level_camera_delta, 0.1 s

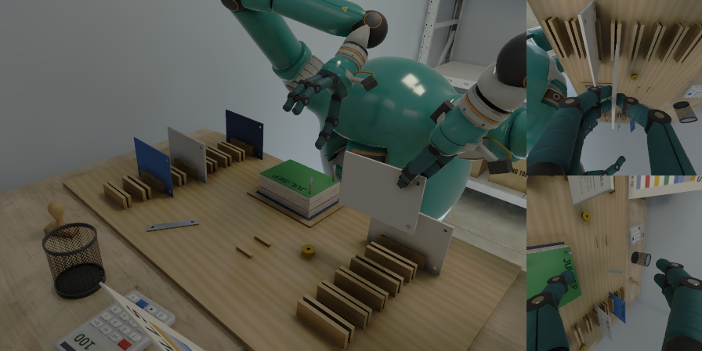R 93 293 745, -52 68 -52, -48 -74 -48, 116, tips 0 -67 145, 12 66 147, -12 66 147. L 238 313 575, -35 87 35, -71 0 -70, 0, tips 0 8 145, 12 -8 146, -12 -8 147. Base. Camera 512, 1 48 88, 100 -2 0

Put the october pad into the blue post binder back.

R500500500500500500501i500500500m500500501 L475474514508500493500t500476486i500518491m500519491 B500500500
